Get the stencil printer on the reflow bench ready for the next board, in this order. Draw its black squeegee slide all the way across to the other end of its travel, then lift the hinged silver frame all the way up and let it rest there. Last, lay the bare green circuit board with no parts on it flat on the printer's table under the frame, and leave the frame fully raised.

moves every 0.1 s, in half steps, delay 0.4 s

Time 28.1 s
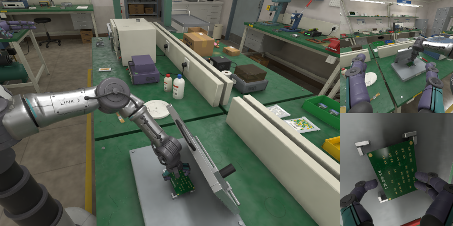C539 R512647340523597510594475521049t500469584i508529586m492529586e463568349 L379543404599507486485509402083t500550596i508451597m492451597e286551391

R497496496516532499500e504494497
R497496496516532499500
R497496496515534501500
R499496497516534499500
R499496497514532498500
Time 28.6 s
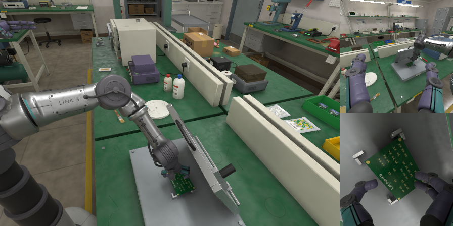C539 R511646339527595517596474488049t500469584i508529586m492529586e465565346 L379543404599507486485509402083t500550596i508451597m492451597e286551391

R498496499513532500500
R496496498516532499500
R497498496516532499500
R499496497516532499500
R499496497516532499500
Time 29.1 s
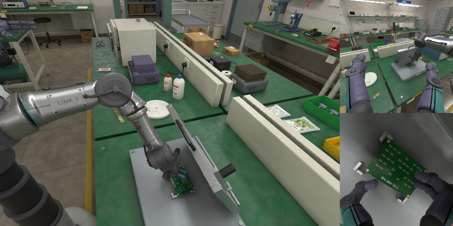C539 R511645339534592521587477456049t500469584i508529586m492529586e465562345 L379543404599507486485509402083t500550596i508451597m492451597e286551391

R496496498516534499500
R496496498515532501500
R498496499515530501500
R499498497512526499500
R499498497509520500500
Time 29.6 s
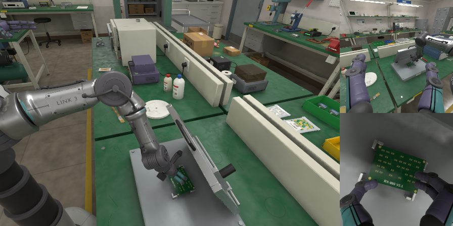C539 R511644338542588523569486429049t500469584i508529586m492529586e466560344 L379543404599507486485509402083t500550596i508451597m492451597e286551391

R498500499504510500500
hold
hold
R500498500
Rt500497502i500504502m500504502
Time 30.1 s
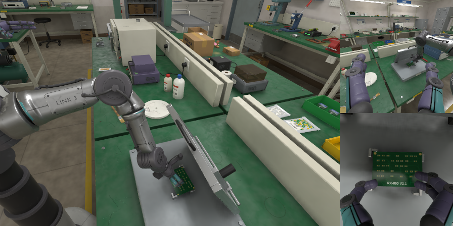C539 R510643338548585522547496412049t500469584i508529586m492529586e466558343 L379543404599507486485509402083t500550596i508451597m492451597e286551391

Rt500487506i500516505m500516505
Rt500472503i500532501m500532501
Rt500464494i500537492m500537492
Rt500472490i500527491m500527491
Rt500485490
Rt500494494
Ri500504496m500504496
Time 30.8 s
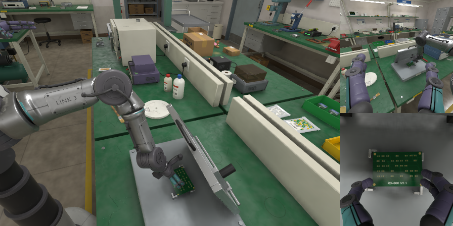C539 R510643338548585521546496412077t500456590i508544591m492544591e466558343 L379543404599507486485509402083t500550596i508451597m492451597e286551391

R500500500t500498498i500501500m500499500
R505506503t500504504i500495504m500495504
R514514504t500507506i500495504m500495504
R517522506t500504503i500494504m500495503
R521524508t500502502i500496502m500496503
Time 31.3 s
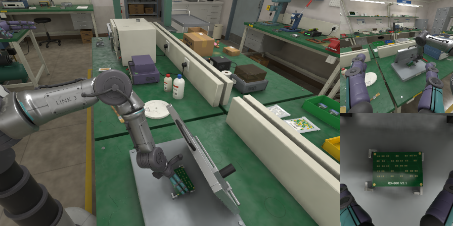C539 R510643338548585521546496412083t500428580i508571582m492571582e466558343 L379543404599507486485509402083t500550596i508451597m492451597e286551391

R519524507t500502502i500498500
R512522503t500503503i500502498
R505518503i500512489
R502516501t500501500i500512489
R500510500t500506504i500504497m500492504
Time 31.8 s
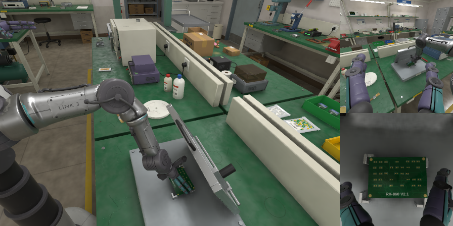C539 R514648339548585521546496412083t500433584i508562590m492563588e467563342 L379543404599507486485509402083t500550596i508451597m492451597e286551391

Rt500500499i500503497m500500499
Rt500500501i500498501m500501499
Rt500499499i500495503m500504498
Rt500504503i500499500m500498502
Rt500498498i500506493m500500501
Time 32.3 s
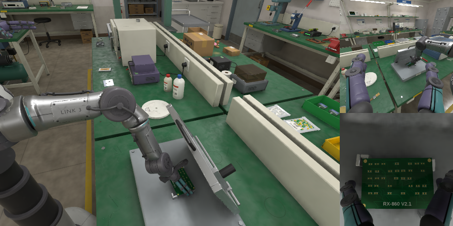C539 R516652340548585521546496412083t500438588i508569584m492559590e468568341 L379543404599507486485509402083t500550596i508451597m492451597e286551391

Rt500497498i500505495m500497503
Rt500501500i500501499m500494504
Rt500506504i500495503m500490506
Rt500509506i500494503
Rt500510507m500493504
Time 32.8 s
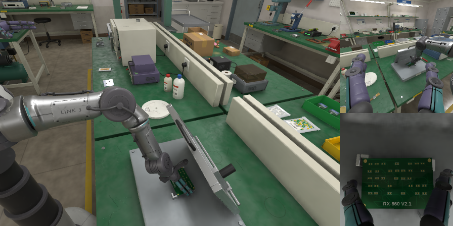C539 R515652340548585521546496412083t500437588i508567586m492561590e468568341 L379543404599507486485509402083t500550596i508451597m492451597e286551391

Rt500509505m500497501
Rt500499499i500497501
Ri500494504m500497501
Ri500491506m500498501
Ri500489506
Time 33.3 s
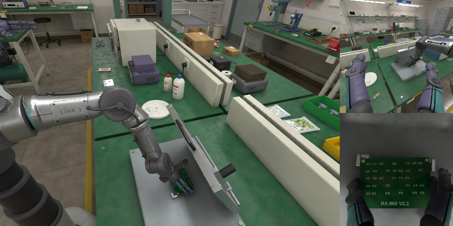C539 R515652340548585521546496412083t500443592i508560590m492554595e468568341 L379543404599507486485509402083t500550596i508451597m492451597e286551391

Rt500503502i500501500m500498501
Rt500505503i500501499m500496502
hold
R498500499500502500500t500505503i500498501m500494503
R496500498500504500500m500493503
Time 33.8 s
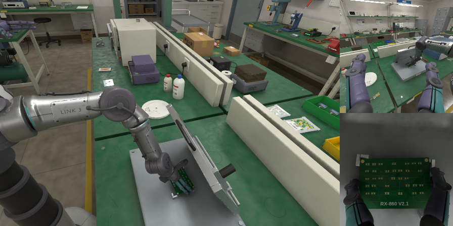C539 R515652340548585521546496412083t500442591i508553595m492553595e468568341 L379543404599507486485509402083t500550596i508451597m492451597e286551391

R496500500500506500500
R494500504500510500500i500499500
R494500504500510500500t500504502m500494502
R495500502500506500500
R497500501500504500500
hold
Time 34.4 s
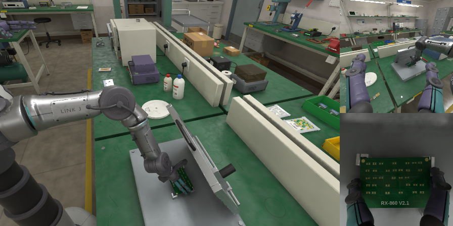C539 R515652340549585519543496410083t500443592i508553595m492553595e467568341 L379543404599507486485509402083t500550596i508451597m492451597e286551391

hold
Rt500502501m500496502
Rt500501500m500499500
Rt500499500i500501500m500501500
Rt500499499i500501499
Rt500499499i500502499m500501499
Rt500499499m500501499
Rt500496497i500504497m500503497
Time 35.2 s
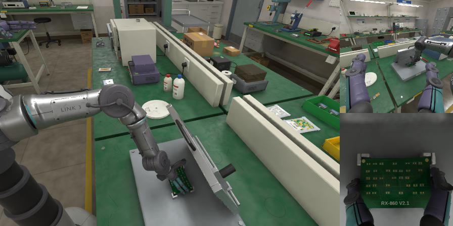C539 R514652340550585517539496408083t500443591i508552594m492553594e466568343 L379543404599507486485509402083t500550596i508451597m492451597e286551391

Rt500494496i500508495m500508495
Ri500508495m500508494
hold
Ri500503498
Ri500502499m500502499
R498496499
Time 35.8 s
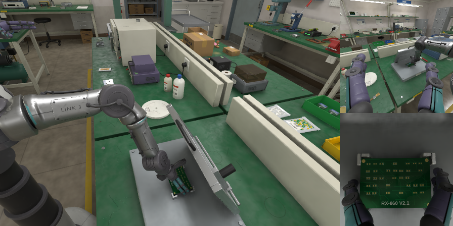C539 R514652340550585517539496408083t500438589i508557592m492557592e466568343 L379543404599507486485509402083t500550596i508451597m492451597e286551391

R498484499
R495468497
R476454491
R452444484
R433440478
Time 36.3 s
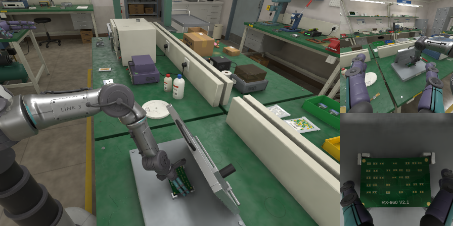C539 R514652340550585517539496408083t500435587i508564588m492564587e466567343 L379543404599507486485509402083t500550596i508451597m492451597e286551391

R422440472
R419442471
R423448471
R441462479
R464476487
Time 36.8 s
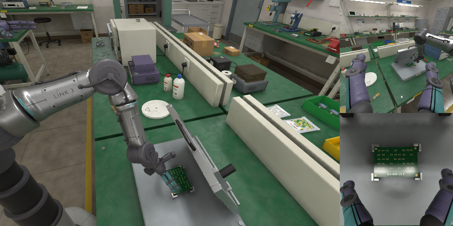C539 R502638336550585517539496408083t500435586i508564588m492564587e462555348 L379543404599507486485509402083t500550596i508451597m492451597e286551391

R483488494
hold
hold
hold
hold
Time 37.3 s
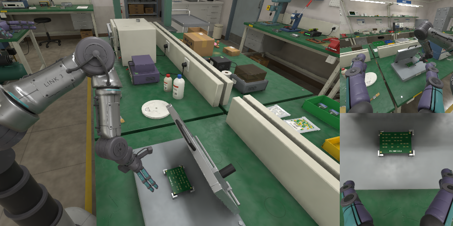C539 R487627331550585517539496408083t500435586i508564588m492564587e456544352 L379543404599507486485509402083t500550596i508451597m492451597e286551391

hold
hold
hold
hold
hold
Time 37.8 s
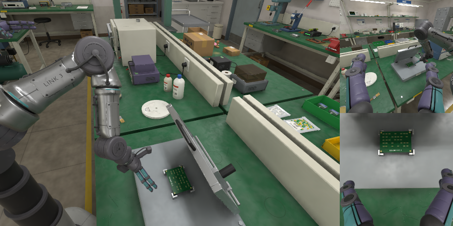C539 R486627331550585517539496408083t500435586i508564588m492564587e456544352 L379543404599507486485509402083t500550596i508451597m492451597e286551391

hold
hold
hold
hold
hold
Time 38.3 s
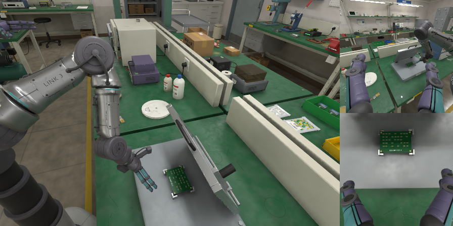C539 R486627331550585517539496408083t500435586i508564588m492564587e456544352 L379543404599507486485509402083t500550596i508451597m492451597e286551391

done
